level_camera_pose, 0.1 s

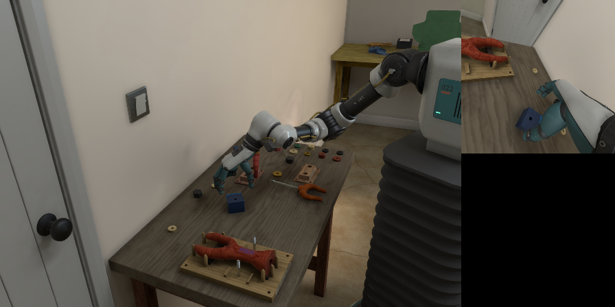R -9 652 1073, 0 100 0, -97 0 -24, 86, tips 15 -4 124, 24 97 126, 6 97 125, -10 40 66, -21 39 60. Base. Camera 755, -2 44 90, 100 4 0
R498663518500600500403500476086t500500500i500500500m500500500r500500500l500500500 B500500500

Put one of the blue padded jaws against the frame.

R498664522500600500402500481086
